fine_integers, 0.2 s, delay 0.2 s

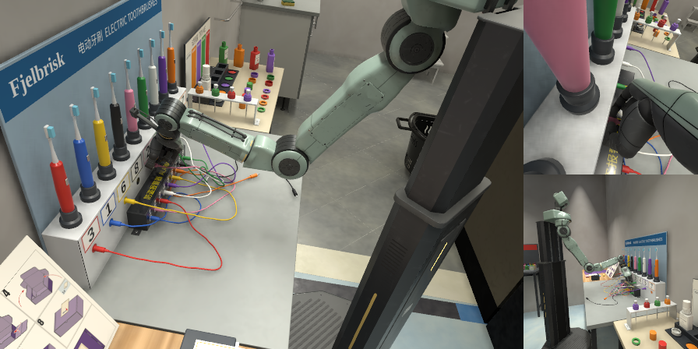R 599 367 94, 12 43 -90, 54 -79 -30, 4, tips 20 40 128, 24 71 132, 8 54 76, -13 51 68. Base. Camera -314 815 844, 55 -58 -60, -66 -75 11
59886,36652,9374,-26305,-7344,-3259,378,1995,3955,12840,2391,7102,13180,824,5383,7605,-1340,5128,6766,0,0,0

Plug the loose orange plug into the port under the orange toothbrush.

59807,36547,9512,-26314,-7332,-3260,1224,2159,3378,12851,2272,7881,13058,824,5277,8762,-1333,4893,7853,-14,0,-2
